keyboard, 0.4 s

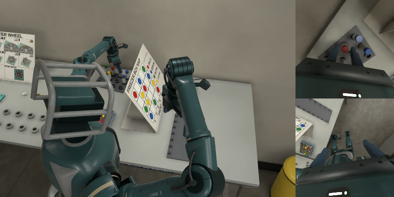R 78 676 625, 0 100 0, 47 0 -88, 110. L -197 1054 1415, 20 98 6, 27 0 -96, 37. Base. Camera 1122, -1 68 73, 100 2 0

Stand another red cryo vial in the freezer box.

L> x24
